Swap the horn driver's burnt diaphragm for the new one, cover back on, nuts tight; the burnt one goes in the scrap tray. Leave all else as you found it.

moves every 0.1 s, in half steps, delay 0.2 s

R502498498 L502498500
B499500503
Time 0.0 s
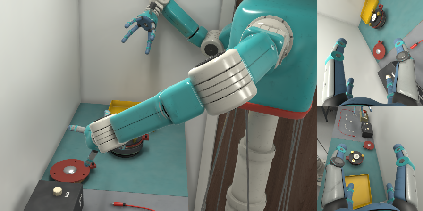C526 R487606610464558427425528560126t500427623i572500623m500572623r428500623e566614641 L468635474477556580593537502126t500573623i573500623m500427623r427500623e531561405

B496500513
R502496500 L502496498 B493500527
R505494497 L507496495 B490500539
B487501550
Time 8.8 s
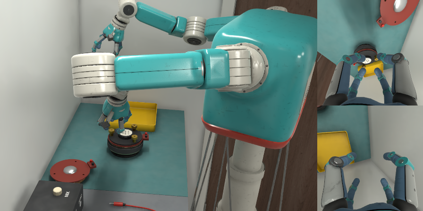C526 R455626621459591509445468577080t500452624i546500623m500546623r454500623e545598629 L475656533493592539409510460039t500529622i524500622m500476622r476500622e471577443

Rt500502500 L533512581474588523500t500500501e500492631
Rt500504500 L531514581475590519500i506500502m500494502r494500502e511498627
L531516583476590515500t500499500e522504622
Rt500501500i498500500m500498500r502500500 L532520579477590511500
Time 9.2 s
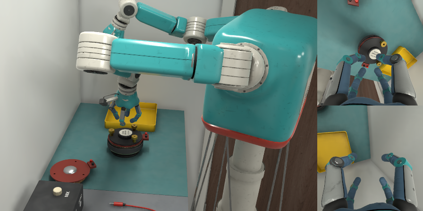C526 R455626621458591508445468577075t500454624i542500623m500542623r458500623e545599629 L481659551496597523404490526038t500527623i524500623m500476623r476500623e469575472

Rt500504499i492500499m500492499r508500499 L531524574480588508500
Rt500502500i500500499m500500499r500500499 L527528565483582504500
Ri501500500m500501500r499500500 L519530545485566501500
L511528525490548500500
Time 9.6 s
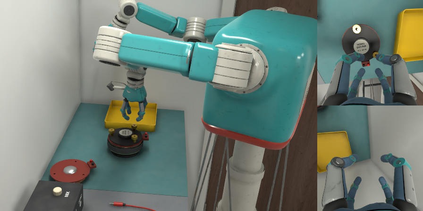C526 R455626621458591508445468577068t500458623i539500623m500539623r461500623e545599629 L488665568499600507442493581040t500527623i526500623m500474623r474500623e476578498

L506520510494530501500
Ri501500500m500501500r499500500 L502510500498516502500
L500504498
hold
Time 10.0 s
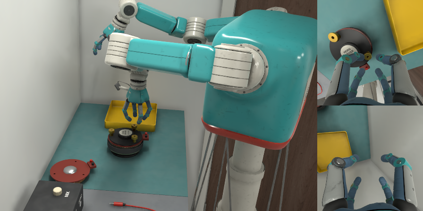C526 R455626621458591508445468577069t500458624i541500623m500541623r459500623e545599629 L490671573500600500471500596040t500527623i526500623m500474623r474500623e482585508

L500498498500500500500
hold
hold
L502496500
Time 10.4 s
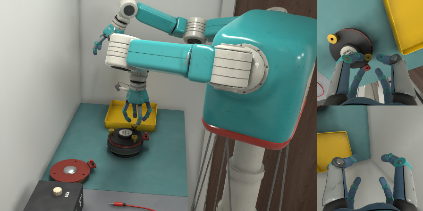C526 R455626620458591508445468577070t500458624i541500623m500541623r459500623e545599629 L490671572500600500472500596040t500527623i526500623m500474623r474500623e482585508

hold
R504496499
R504494499
hold
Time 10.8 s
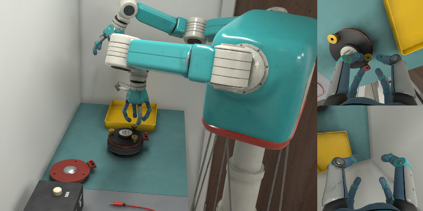C526 R455626620458591508445468577070t500458624i541500623m500542623r458500623e545599629 L490671572500600500472500596040t500527623i526500623m500474623r474500623e482585509

hold
R502496498
hold
L500502498t500497500i497500500m500503500r503500500
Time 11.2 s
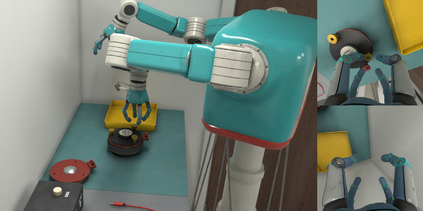C526 R455626620458591508445468577070t500458624i541500623m500542623r458500623e545599629 L490671572500600500472500596040t500527623i526500623m500474623r474500623e482585509

L493512494t500496499i494500498m500506498r506500498
L489520494t500499500i498500500m500502500r502500500
L493524496t500498499i497500499m500503499r503500499
L500522500t500493498i491500497m500509497r509500497
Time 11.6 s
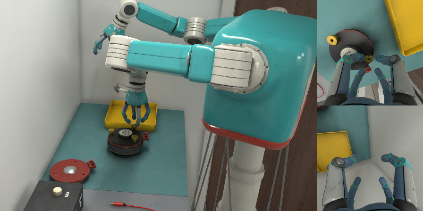C526 R455626620458591508445468577070t500458624i541500623m500542623r458500623e545599629 L489673572500600500472500596034t500524623i523500622m500477622r477500622e482586508

L502514500t500500501i500500501m500500501r500500501
L500504498t500496499i494500498m500506498r506500498
L502500498t500502501i502500501m500498501r498500501
L502498498t500496498i494500498m500506498r506500498
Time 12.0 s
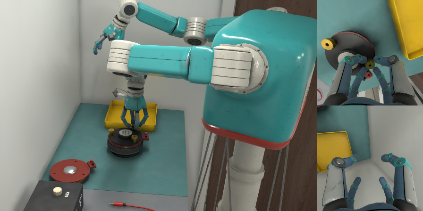C526 R455626620458591508445468577070t500458624i541500623m500542623r458500623e545599629 L488678572500600500472500596025t500520622i519500621m500481621r481500621e483590509

Lt500497501i499500502m500501502r501500502
hold
Li499500502m500501502r501500502
Lt500496501i496500501m500504501r504500501
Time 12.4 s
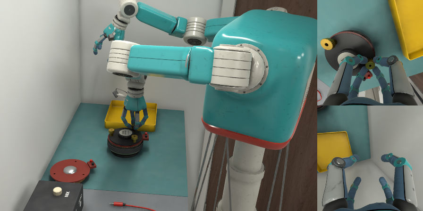C526 R455626620458591508445468577070t500458624i541500623m500542623r458500623e545599629 L488678572500600500472500596022t500519622i517500621m500483621r483500621e483590509

Lt500495500i495500500m500505500r505500500
Lt500497500i494500500m500506500r501500500
Lt500496497i493500496m500507496r508500496
Lt500491495i486500492m500514492r515500492
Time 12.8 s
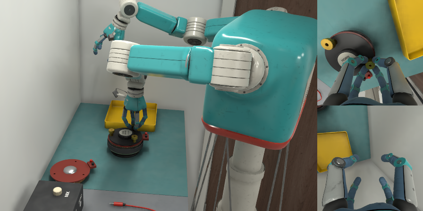C526 R455626620458591508445468577070t500458624i541500623m500542623r458500623e545599629 L488678572500600500472500596018t500516624i516500624m500484624r484500624e483590509

Lt500486492i480500487m500521487r522500487
Lm500519488r521500488
Li481500489
Lm500519489r520500489
hold
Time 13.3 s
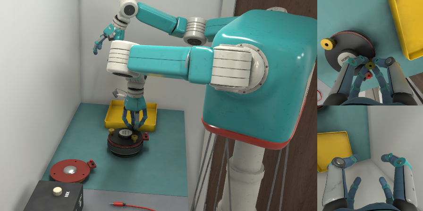C526 R455626620458591508445468577070t500458624i541500623m500542623r458500623e545599629 L488678572500600500472500596016t500515623i514500623m500486623r485500623e483590509

hold
hold
hold
L502494498
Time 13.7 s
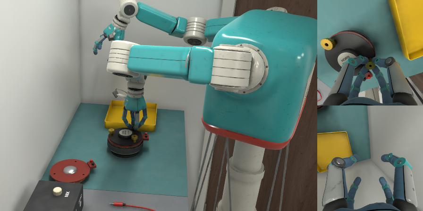C526 R455626620458591508445468577070t500458624i541500623m500542623r458500623e545599629 L488678572500600500472500596016t500515623i514500623m500486623r485500623e483590509

L502492498
hold
hold
L502494498500458500500
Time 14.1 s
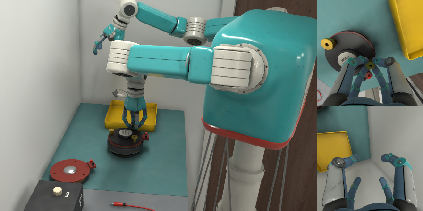C526 R455626620458591508445468577070t500458624i541500623m500542623r458500623e545599629 L488678572500600500472500596016t500515623i514500623m500486623r485500623e483590508

L502494498500414500500
L502494498500398500500
L502494498500398500500
L502492498498398500500
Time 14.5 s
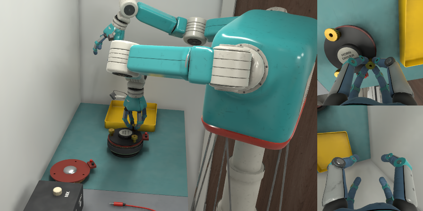C526 R455626620458591508445468577070t500458624i541500623m500542623r458500623e545599629 L488678572500600500443500582016t500515623i514500623m500486623r485500623e483590508

L502494498498396500500
L502494498500396500500
L502494498500398500500
L502494498498398500500
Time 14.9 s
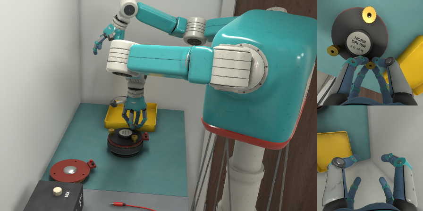C526 R455626620458591508445468577070t500458624i541500623m500542623r458500623e545599629 L488678572500600500402500518016t500515623i514500623m500486623r485500623e483590509

L502494498498398500500
L500494498500398500500
L500494498500404500500t500490495i486501493m500514493r516501492e501490504
L502494498500442500500t500497499i495500498m500505498r505500498
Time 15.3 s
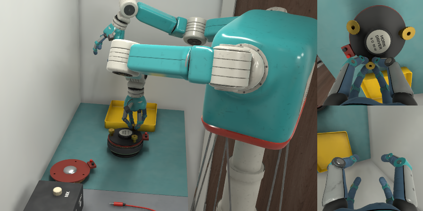C526 R455626620458591508445468577070t500458624i541500623m500542623r458500623e545599629 L488678572500600500417500444016t500515623i514500623m500486623r485500623e483589509

L502494498500488500500t500501500i501500500m500499500r499500500
L503492497500542500500t500502500i502500500m500498500r498500500
L502492498500582500500t500503499i503500499m500497499r497500499
L502492498500598500500t500504499i504500499m500497499r497500499
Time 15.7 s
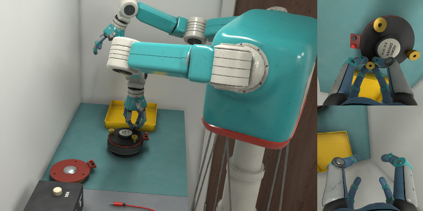C526 R455626620458591508445468577070t500458624i541500623m500542623r458500623e545599629 L488678572500600500448500414018t500516623i515500624m500485624r484500624e483588509

L502494498502602500500t500505500i505500500m500495500r496500500
L500496498502604500500t500503500m500496500
L500498500500602500500r498500500
L502498500500602502500
